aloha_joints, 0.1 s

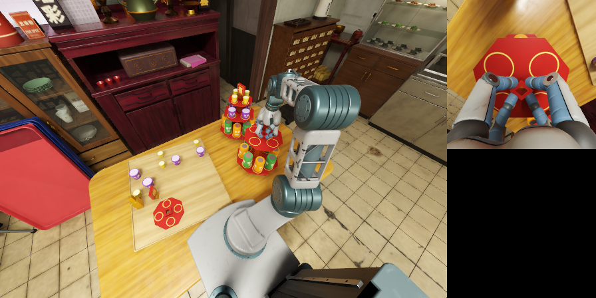R joints 91 -61 11 105 -1 64 -35, 375 -341 985, 1 0 -100, 99 11 1, 27, tips 0 -23 157, 23 0 157, 0 24 158, -23 0 157. Torso joints 579. Base. Camera 6 123 1545, 54 -32 -78, -51 -86 0
[1.582, -1.072, 0.200, 1.825, -0.015, 1.112, -0.608, 0.17, 0.000, -0.023, 0.157, 0.023, 0.000, 0.157, 0.000, 0.024, 0.158, -0.023, 0.000, 0.157, 0.579, 0.000, 0.000, 0.000]

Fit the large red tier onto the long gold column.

[1.582, -1.076, 0.204, 1.837, -0.006, 1.091, -0.611, 0.08, 0.000, 0.002, 0.144, -0.011, 0.000, 0.135, 0.000, -0.014, 0.134, 0.010, 0.000, 0.135, 0.579, 0.000, 0.000, 0.000]
